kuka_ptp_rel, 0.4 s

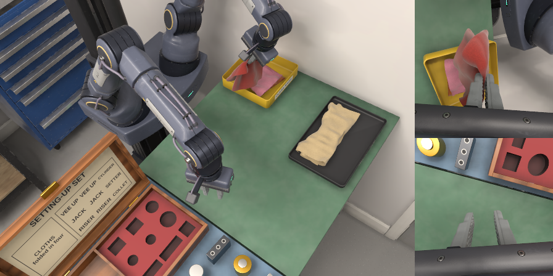R joints -25 42 -45 70 9 73 58, 559 -261 182, 0 0 -100, -94 -34 0, 30. L joints -21 27 -7 91 -14 96 -82, 374 172 213, -46 11 -88, -86 20 47, 4. Torso joints 525. Camera 889 -548 1091, -41 38 -83, 78 62 -10

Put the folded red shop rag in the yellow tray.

L: PTP_REL {A1 3.54, A2 -5.70, A3 -2.45, A4 5.18, A5 -0.25, A6 -0.74, A7 -0.03}
L: GRIP(5.9)
